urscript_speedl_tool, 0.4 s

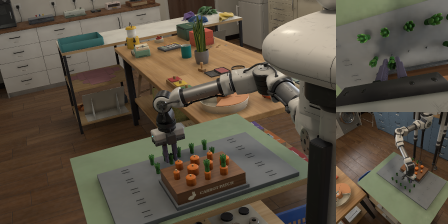R -76 717 1244, 0 100 0, 94 0 34, 20. Base. Camera 784, -5 39 92, 99 12 0

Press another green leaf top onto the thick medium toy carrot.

speedl(in_tool([-0.182, -0.003, -0.182, 0.00, 0.00, 0.00]), a=5)
rq_move(222)
set_base([0.000, 0.000, 0.000])
